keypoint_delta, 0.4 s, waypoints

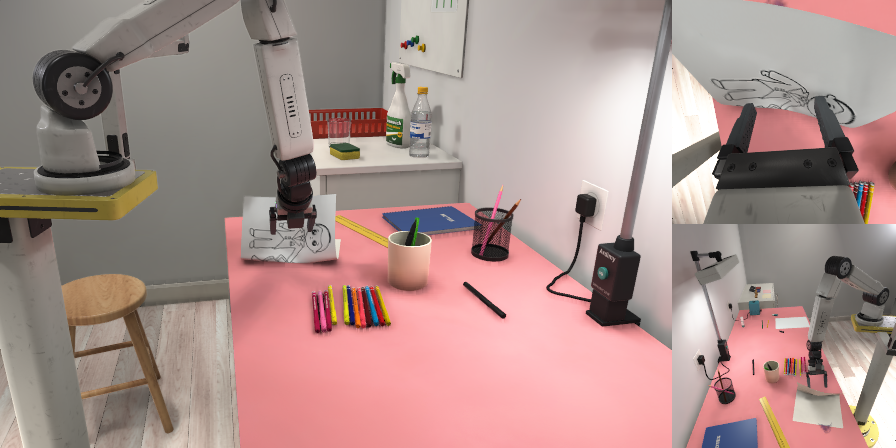R -92 421 1121, -12 82 56, 98 -1 21, 68. Camera 502, 0 35 94, 100 -1 0

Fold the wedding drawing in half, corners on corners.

R466509492508501510520502492
